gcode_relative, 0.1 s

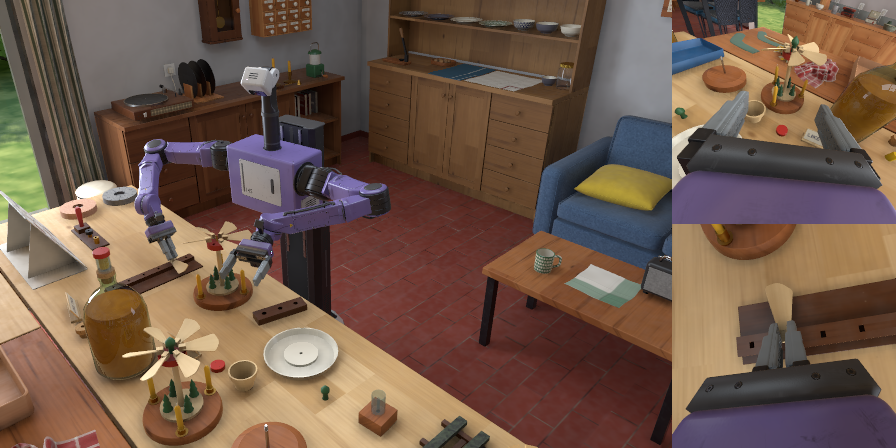R 449 -162 792, 14 63 -76, 98 -19 2, 11. L 608 358 981, 93 25 -27, 26 -97 0, 94. Base. Camera 1530 1360 1852, -72 -52 -47, -58 81 -1

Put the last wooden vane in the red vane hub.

T1 G91 G1 X0.4 Y4.4 Z17.5 A0.0 B-0.1 C-1.5 S7.1
